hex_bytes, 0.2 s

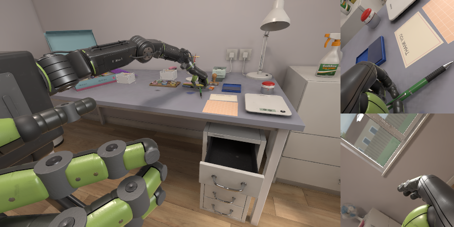R -57 65 112, 77 -6 64, 64 -2 -77, 96, tips 15 -12 123, 21 106 124, 4 106 125, -13 107 122, -28 104 102. L 164 318 927, 3 99 10, -98 1 19, 0, tips 19 -37 105, 19 -55 107, 6 -45 63, -10 -43 55, -22 -42 51. Camera 1075, -2 45 89, 100 5 0

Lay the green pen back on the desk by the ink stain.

8018017FB80080080000080080080080080080080080080080080080080080080080F8088A3800800800FEB7FB82A8187F97EB814800800800800800800800800800
